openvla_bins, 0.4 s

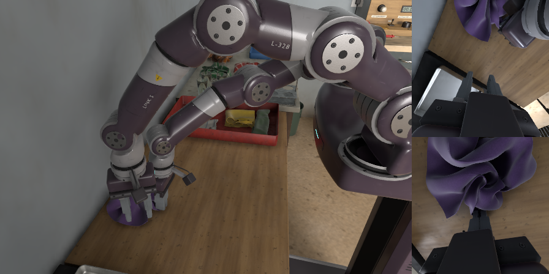R -130 196 847, -7 84 53, 25 -50 83, 5. L -154 172 663, 1 83 55, 97 -14 19, 35. Base. Camera 1419, -2 -84 -55

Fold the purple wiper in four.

134 117 123 125 123 127 1 128 128 128 128 128 128 95 128 128 128
